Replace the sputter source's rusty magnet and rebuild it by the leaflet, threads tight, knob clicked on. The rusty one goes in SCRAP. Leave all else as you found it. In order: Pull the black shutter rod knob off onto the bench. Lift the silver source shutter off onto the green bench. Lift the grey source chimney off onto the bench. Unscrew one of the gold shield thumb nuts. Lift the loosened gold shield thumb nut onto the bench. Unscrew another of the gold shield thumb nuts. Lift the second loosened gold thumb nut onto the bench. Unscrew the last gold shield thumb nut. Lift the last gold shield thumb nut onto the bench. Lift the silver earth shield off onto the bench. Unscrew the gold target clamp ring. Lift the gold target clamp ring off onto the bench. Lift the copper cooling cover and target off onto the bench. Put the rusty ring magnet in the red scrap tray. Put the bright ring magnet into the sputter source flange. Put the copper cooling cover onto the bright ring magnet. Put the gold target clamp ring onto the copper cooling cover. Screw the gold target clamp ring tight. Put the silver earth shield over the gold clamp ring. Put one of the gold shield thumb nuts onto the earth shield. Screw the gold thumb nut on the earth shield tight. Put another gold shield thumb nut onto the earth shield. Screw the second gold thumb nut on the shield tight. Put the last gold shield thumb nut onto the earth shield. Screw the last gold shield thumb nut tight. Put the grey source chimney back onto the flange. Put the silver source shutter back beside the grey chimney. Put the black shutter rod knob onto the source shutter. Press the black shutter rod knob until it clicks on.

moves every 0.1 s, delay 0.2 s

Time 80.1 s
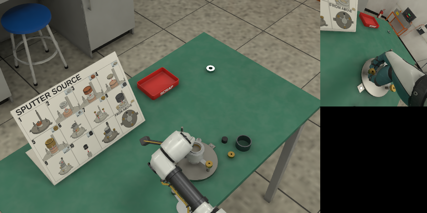C547 R515772449500600500521500598017t516531624i524562625m507564625r490540563l479539557e550740356

Rt500511497m499494498r500500497l500500498
Rr500501497l500500498
R500497499500499500500t500512497i499494498m500494498l500500498
R500497499500494500500r500501498l500501498
R501496499500487500500t500513496i499493498r500501498
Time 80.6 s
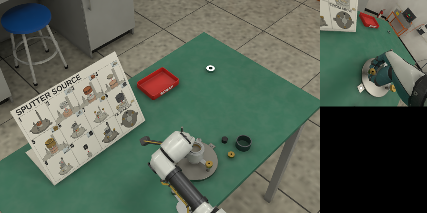C547 R515772449500600500520500598016t516531624i524562625m506563625r490540559l479540553e550740356

R501497498500472500500l500501499
R501497499500459500500t501514495m500493497r499501499l500501499
R501498499500452500500t501516495i498492498m500492497r499501499
R500497499500453500500r500501499
R500495499501470501500r500501499
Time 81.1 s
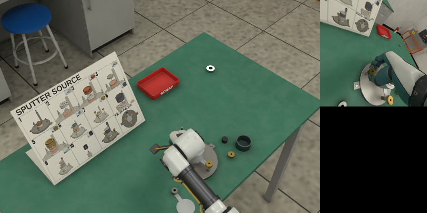C547 R515772449500600499475501597016t516531624i524562625m506564625r490542556l478541551e558741357

R500494499501487501500
hold
hold
hold
hold
